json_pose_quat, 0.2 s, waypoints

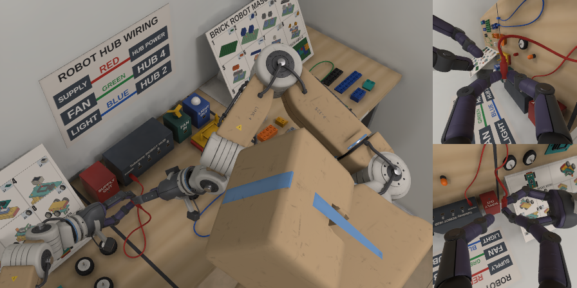R 434 -7 218, 65 32 -69, 0 91 41, 32, tips 0 -24 146, 0 24 147. L 471 20 177, 1 -91 -41, 5 41 -91, 6, tips 0 11 146, 0 -12 146. Base. Camera -90 300 1152, 43 -45 -78, -73 -69 -1
{"right": {"position": [0.434, -0.007, 0.218], "rotation": [0.337, 0.071, 0.917, 0.200], "gripper": 0.032, "thumb": [0.000, -0.024, 0.146], "index": [0.000, 0.024, 0.147]}, "left": {"position": [0.471, 0.020, 0.177], "rotation": [0.017, 0.020, 0.839, -0.543], "gripper": 0.006, "thumb": [0.000, 0.011, 0.146], "index": [0.000, -0.012, 0.146]}, "base": [0.000, 0.000, 0.000]}

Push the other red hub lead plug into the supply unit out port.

{"right": {"position": [0.440, -0.002, 0.208], "rotation": [0.337, 0.071, 0.918, 0.199], "gripper": 0.033, "thumb": [0.000, -0.025, 0.146], "index": [0.000, 0.025, 0.146]}, "left": {"position": [0.471, 0.021, 0.177], "rotation": [0.018, 0.020, 0.839, -0.543], "gripper": 0.000, "thumb": [0.000, 0.001, 0.141], "index": [0.000, 0.002, 0.140]}}
